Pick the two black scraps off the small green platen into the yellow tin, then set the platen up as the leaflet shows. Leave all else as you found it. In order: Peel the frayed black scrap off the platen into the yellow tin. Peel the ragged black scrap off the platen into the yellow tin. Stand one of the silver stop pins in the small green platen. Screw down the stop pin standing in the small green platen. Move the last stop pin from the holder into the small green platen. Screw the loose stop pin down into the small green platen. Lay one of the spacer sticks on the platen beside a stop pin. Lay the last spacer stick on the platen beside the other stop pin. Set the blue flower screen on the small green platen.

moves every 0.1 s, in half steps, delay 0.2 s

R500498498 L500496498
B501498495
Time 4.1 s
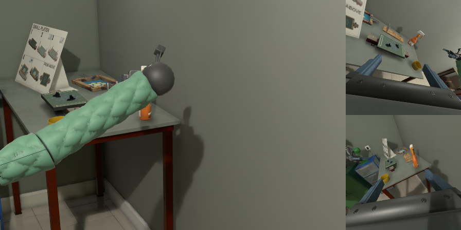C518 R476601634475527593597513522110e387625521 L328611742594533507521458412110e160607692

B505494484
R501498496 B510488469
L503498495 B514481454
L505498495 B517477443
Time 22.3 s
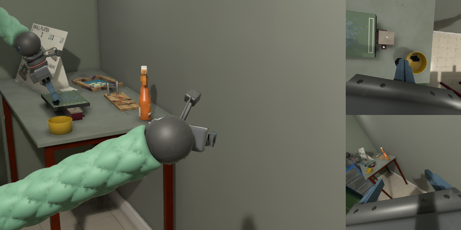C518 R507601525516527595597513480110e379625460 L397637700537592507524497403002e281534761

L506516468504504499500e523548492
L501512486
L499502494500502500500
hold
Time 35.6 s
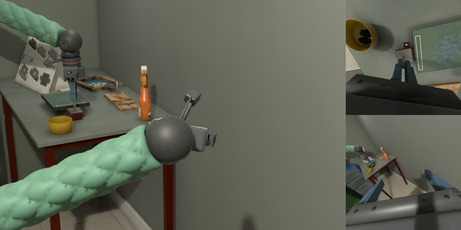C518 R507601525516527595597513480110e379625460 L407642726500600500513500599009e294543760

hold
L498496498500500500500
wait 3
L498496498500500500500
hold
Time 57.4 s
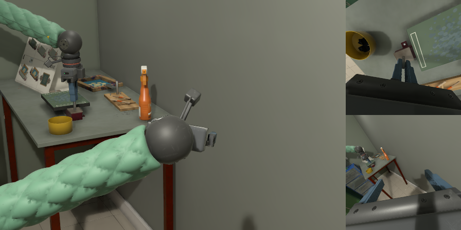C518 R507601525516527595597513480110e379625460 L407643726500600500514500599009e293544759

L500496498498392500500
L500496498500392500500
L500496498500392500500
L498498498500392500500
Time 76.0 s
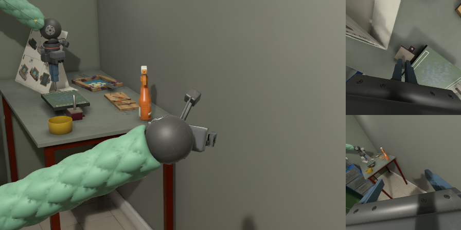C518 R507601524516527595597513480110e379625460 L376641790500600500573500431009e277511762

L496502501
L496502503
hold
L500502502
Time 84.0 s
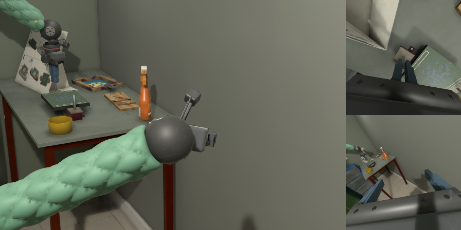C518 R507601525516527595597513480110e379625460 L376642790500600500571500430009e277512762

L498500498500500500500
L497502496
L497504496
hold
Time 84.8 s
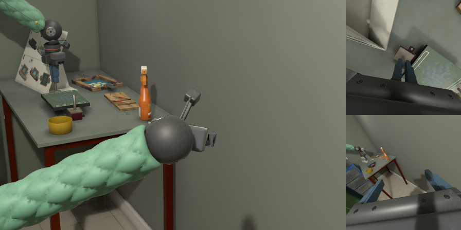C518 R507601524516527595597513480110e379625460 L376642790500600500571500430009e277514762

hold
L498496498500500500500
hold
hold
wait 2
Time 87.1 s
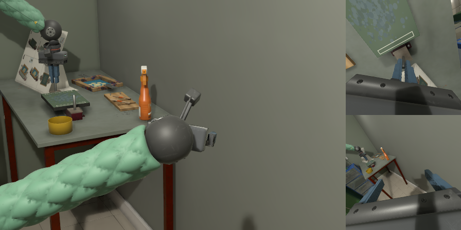C518 R507601525516527595597513480110e379625460 L376643789500600500411500545009e277513762

L500496500500584500500
L500496500500544500500
hold
hold
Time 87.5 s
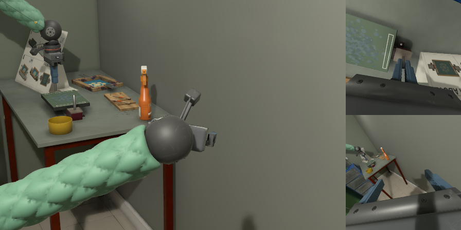C518 R507601525516527595597513480110e379625460 L376643789500600500459500591009e277513762

L500496500500454500510
L500496500500410500500
L500496500500396500500
L500496500500392500500
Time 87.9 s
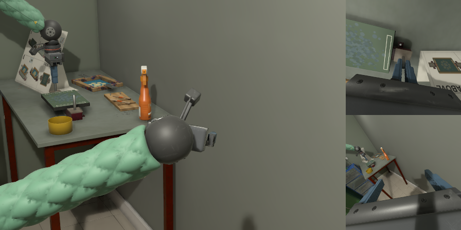C518 R507601525516527595597513480110e379625460 L376643789500600500441500581009e277513762

L500496498498390500500
L500494498500392500500
L497494496500396500500
L497496496500396500500
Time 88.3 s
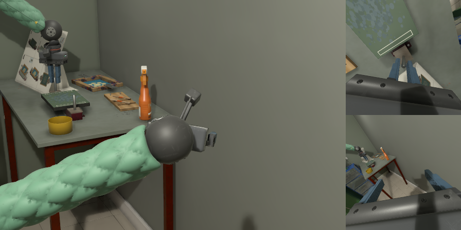C518 R507601525516527595597513480110e379625460 L376643790500600499401500513019e277513762

L498496498500396500500
L500496498500396500500
L500496498500396500500
L498496498500394500500
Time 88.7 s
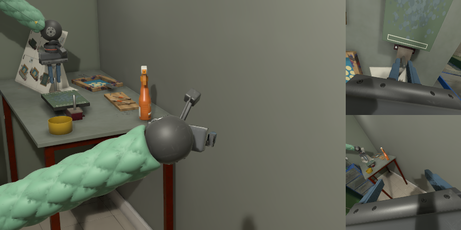C518 R507601524516527595597513480110e379625460 L376643790500600499421500438019e277513762

L498496498500396500500
L497496496500394502500
L497496496500394502500
L500494498500394500500
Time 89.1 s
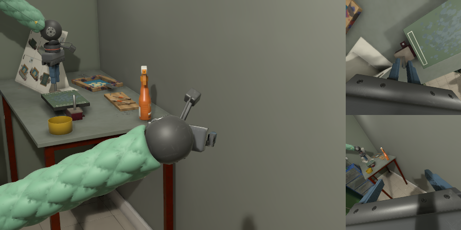C518 R507601525516527595597513480110e379625460 L376643790500600499489499401019e277513762

L500494498500396500500
L498496498500416500500
L498496498500458500500
hold
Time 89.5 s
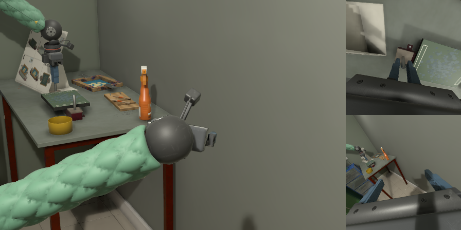C518 R507601525516527595597513480110e379625460 L376642790500600499563500422019e277513762

hold
hold
L498496498502544500481
L498496498502588500500
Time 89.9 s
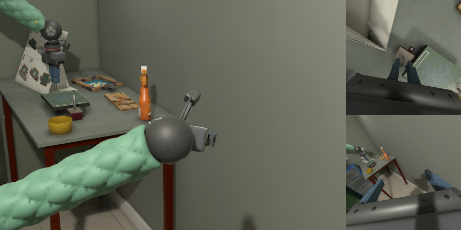C518 R507601525516527595597513480110e379625460 L376642790500600499571500430019e277513762

L498496498500604500500
L498496498500606500500
L498496498500606498500
L498496498500606498500
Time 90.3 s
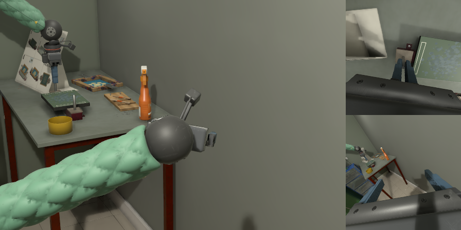C518 R507601524516527595597513480110e379625460 L376643790499600500516500401009e277513762

L498496500500606500500
L498496500500604498500
L498496500500604498500
L498496500500604498500
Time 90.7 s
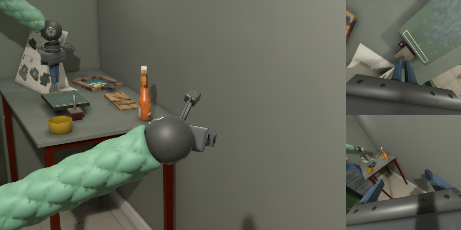C518 R507601524516527595597513480110e379625460 L376643789499600500440499420009e277513762

L498496500500604498500
L500496500500604498500
L500496500500604498500
L500496502500606498500
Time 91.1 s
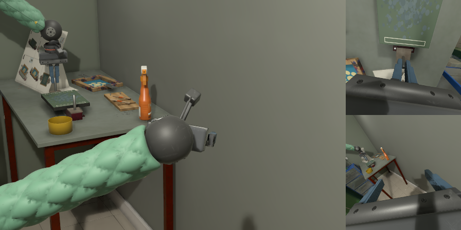C518 R507601525516527595597513480110e379625460 L376643789499600500401499487009e277513762

L500496502500606498500
L500496502500606498500
L500496502500606498500
L500496500500584500500
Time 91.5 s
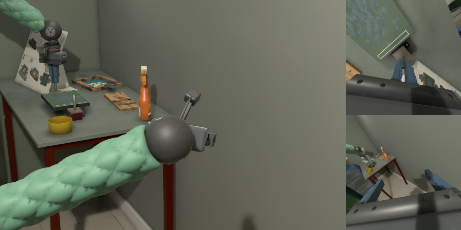C518 R507601525516527595597513480110e379625460 L376643789500600500422500563009e277513762

L500496500500544500500
hold
hold
L498496498500500500500
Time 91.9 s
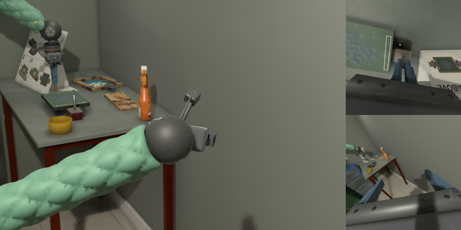C518 R507601525516527595597513480110e379625460 L376643789500600500461500592009e277513762

hold
hold
hold
hold
hold
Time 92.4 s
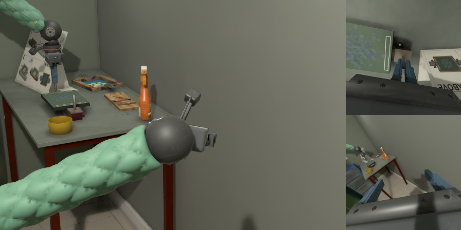C518 R507601525516527595597513480110e379625460 L376643789500600500461500592009e277513762

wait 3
L500496498500452500510
L500496500500406500500
L500496500500392500500
L500496498498392500500
L500496498500394500500
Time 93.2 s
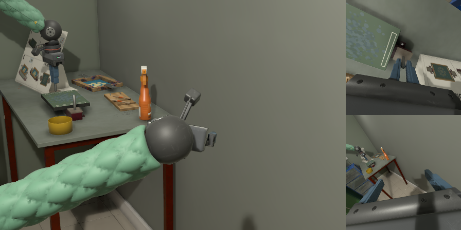C518 R507601525516527595597513480110e379625460 L376643790500600500425500566019e277513762

L498496498500394500500
L497496496500396500500
L498496498500396500500
L500496498500396500500
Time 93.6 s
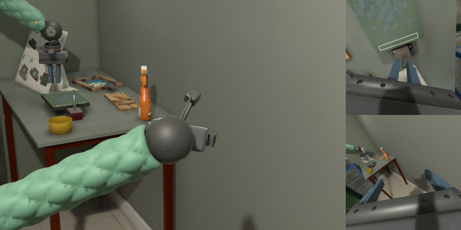C518 R507601525516527595597513480110e379625460 L376643790500600499400500491019e277513762

L498496498500394500500
L498496498500394500500
L498494498500394500500
L499494496500394500500
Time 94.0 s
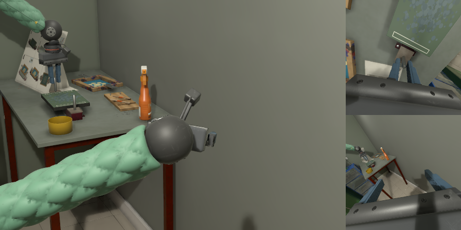C518 R507601525516527595597513480110e379625460 L376643790500600499437499423019e277513762

L499496496500398502500
L498496498500396502500
L498496498500394500500
L498496498500394500500
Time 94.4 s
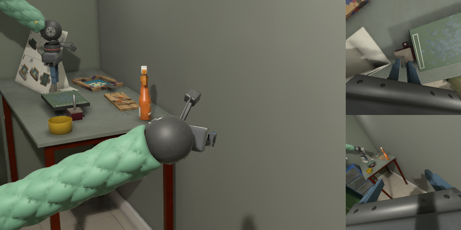C518 R507601524516527595597513480110e379625460 L376643790499600499511499401019e277513762

L498496498500416500500
L498496498502460500500
hold
hold
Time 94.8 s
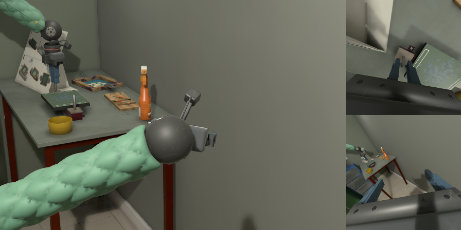C518 R507601525516527595597513480110e379625460 L376643790500600499568499427019e277513762

hold
L500496498500546500481
L500496498500590500500
L498496498500606500500
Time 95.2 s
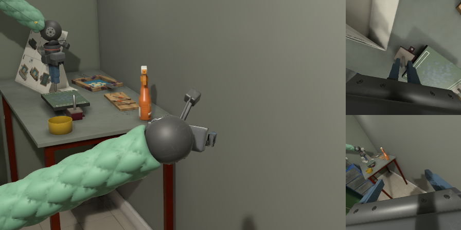C518 R507601525516527595597513480110e379625460 L376643790500600500561500421019e277513762

L498496498500604500500
L498496498500606500500
L498496498500604498500
L498496500500606498500
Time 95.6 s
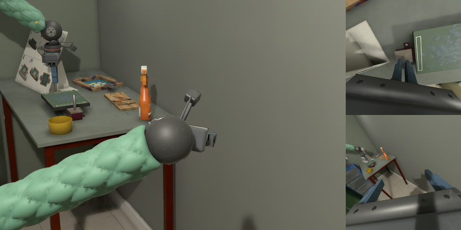C518 R507601524516527595597513480110e379625460 L376643789499600500486500401009e277513762

L498496500500604498500
L498496500500604498500
L498496500500606498500
L498496500500606498500
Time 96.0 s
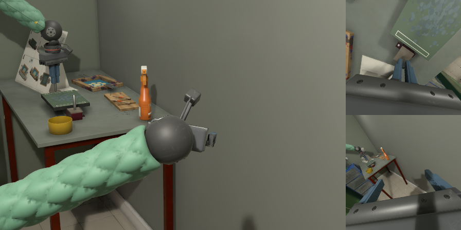C518 R507601524516527595597513480110e379625460 L376643789499600500419499441009e277513762

L498496502500606498500
L498494502500606498500
L498494502500606498500
L500496502500606498500
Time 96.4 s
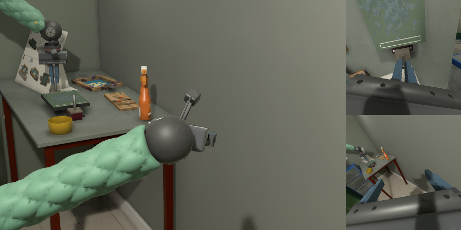C518 R507601524516527595597513480110e379625460 L376643789499600500401499517009e277513762

L500496502500606498500
L500496502500604498500
L500496502500584500500
L500496500500544500500
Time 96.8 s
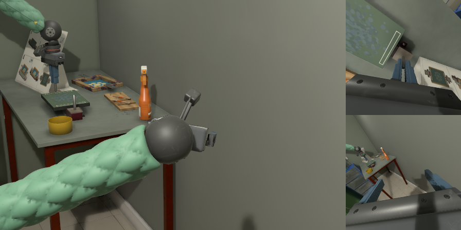C518 R507601525516527595597513480110e379625460 L376643789500600500436500576009e277513762

hold
hold
L498496498500500500500
hold
hold
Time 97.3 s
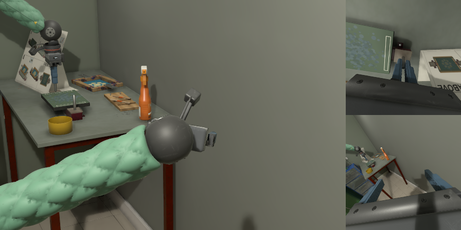C518 R507601525516527595597513480110e379625460 L376643789500600500461500592009e277513762

hold
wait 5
L500496498500454500510
L500496500500406500500
L500496500500392500500
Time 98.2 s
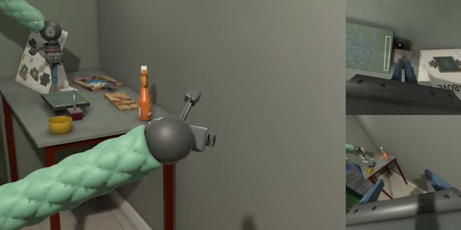C518 R507601525516527595597513480110e379625460 L376643789500600500457500590009e277513762

L500496498498392500500
L500494498500394500500
L498494498500396500500
L498496498500394500500
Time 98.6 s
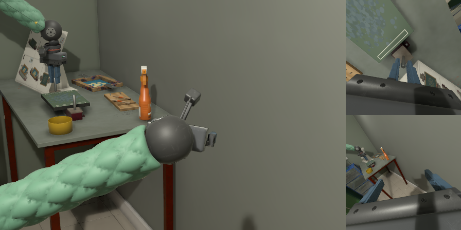C518 R507601525516527595597513480110e379625460 L376643790499600499405500531019e277513762

L498496498500396500500
L497496496500394500500
L497496496500394500500
L500496498500396500500
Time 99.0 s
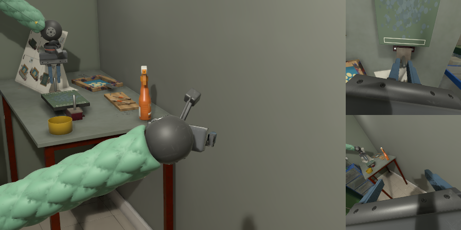C518 R507601525516527595597513480110e379625460 L376643790500600499412500453019e277513762

L500496498500396500500
L498496498500394502500
L498496498500394502500
L498496498500394500500
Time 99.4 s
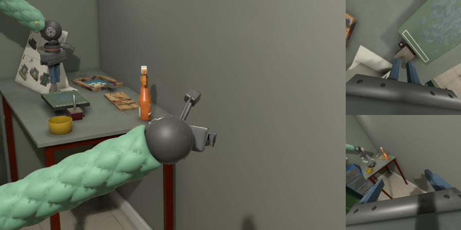C518 R507601525516527595597513480110e379625460 L376643790500600499471499404019e277513762

L498496498500394500500
L497496496500396500500
L499496496500420500500
L498494498500462500500
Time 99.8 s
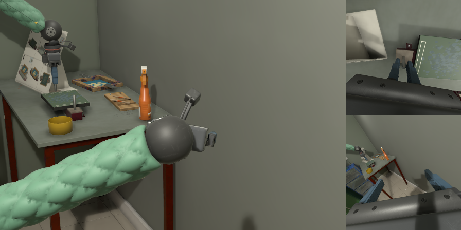C518 R507601525516527595597513480110e379625460 L376643790500600499550499413019e277513762

hold
L498496498
hold
L500496498502524500481
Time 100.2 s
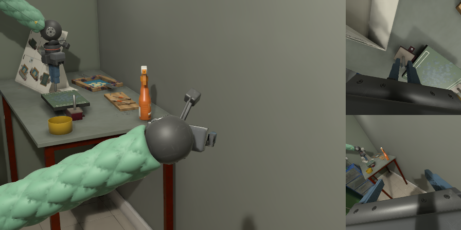C518 R507601525516527595597513480110e379625460 L376643790500600499571499430019e277513762

L500496498502566500500
L498496498500596500500
L498496498500604500500
L498496498500604500500
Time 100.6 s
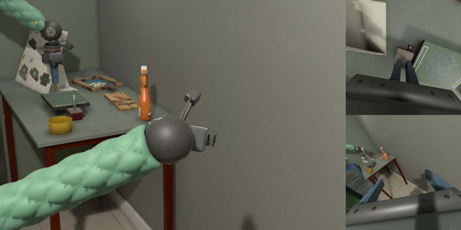C518 R507601525516527595597513480110e379625460 L376643790500600500535500406009e277513762

L498496498500604500500
L498496498500606498500
L498496500500606498500
L498496500500604498500
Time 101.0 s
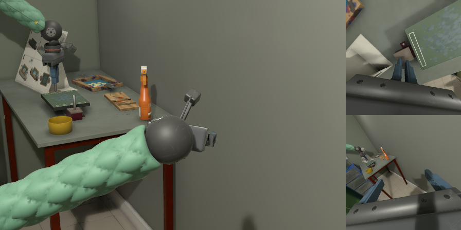C518 R507601524516527595597513480110e379625460 L376643789500600500457500410009e277513762

L498496500500606498500
L498496500500604498500
L498496500500604498500
L498496502500604498500
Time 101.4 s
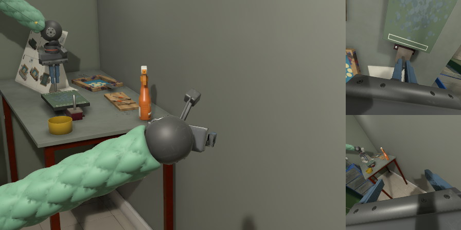C518 R507601524516527595597513480110e379625460 L376643789499600500405499468009e277513762

L498496502500606498500
L500496502500604498500
L500496502500604498500
L500496502500604498500
